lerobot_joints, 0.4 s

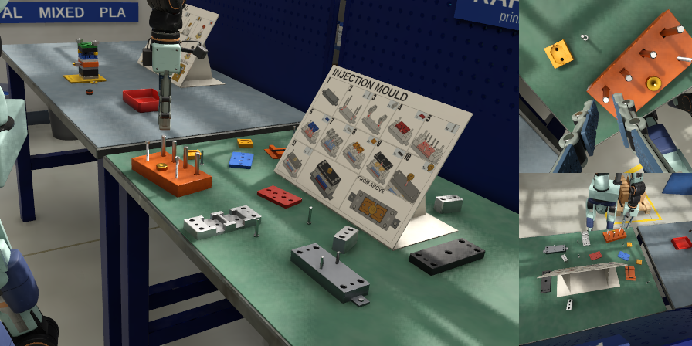R joints -35 27 1 112 -1 41 37, 392 264 124, 0 0 -100, 1 -100 0, 23. Torso joints 431. Base. Camera 303 -1051 548, 23 89 -39, 97 -21 8
{"j1.pos": -35.3, "j2.pos": 27.2, "j3.pos": 1.1, "j4.pos": 112.1, "j5.pos": -0.9, "j6.pos": 41.0, "j7.pos": 36.6, "grip.pos": 17, "t1.pos": 430.6, "forward.pos": 0.0, "left.pos": 0.0, "turn_left.pos": 0.0}

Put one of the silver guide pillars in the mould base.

{"j1.pos": -35.1, "j2.pos": 27.5, "j3.pos": 1.1, "j4.pos": 112.4, "j5.pos": -0.8, "j6.pos": 40.3, "j7.pos": 36.3, "grip.pos": 17, "t1.pos": 430.5, "forward.pos": 0.0, "left.pos": 0.0, "turn_left.pos": 0.0}
